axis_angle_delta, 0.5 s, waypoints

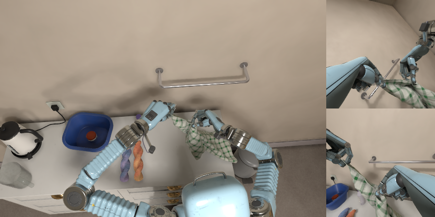R 470 -7 1226, -6 70 -71, 100 8 -1, 0, tips 18 79 126, 18 96 126, 7 71 70, -10 65 58, -22 62 51. L 474 106 1328, 29 -31 -91, -64 64 -42, 0, tips 17 -79 126, 18 -94 128, 6 -72 80, -9 -65 57, -22 -62 51. Camera -44 156 2232, 52 -2 -86, -7 -100 -2

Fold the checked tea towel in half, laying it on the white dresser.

right position: 0.0 0.0 0.0; thumb: -0.1 1.5 -0.6; index: 0.3 -1.6 -0.5; middle: 0.1 -0.1 -0.3; ring: 0.0 0.0 0.0; little: 0.1 0.0 0.0
left position: 0.0 0.0 0.1; rotation: -0.62 0.45 -0.64 0.1; thumb: 0.1 -1.9 -0.7; index: 0.4 2.1 -0.9; middle: 0.0 0.1 -0.3; ring: 0.0 0.0 0.0; little: 0.0 0.0 0.0
